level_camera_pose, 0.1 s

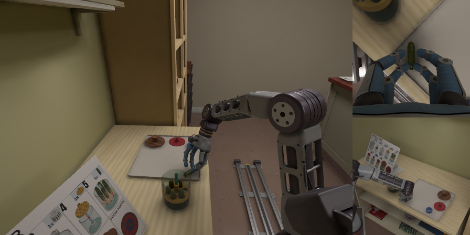R 58 587 741, -37 88 -29, -63 -1 78, 23, tips 18 -20 147, 18 19 147, -18 11 148, -18 -11 148. Base. Camera 626, -1 42 91, 100 3 0
R514647435463588471437499578023t500500500i500500500m500500500r500500500 B500500500

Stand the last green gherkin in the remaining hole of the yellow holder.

R513647437463588471437499578023t500501500m500492497r500508497
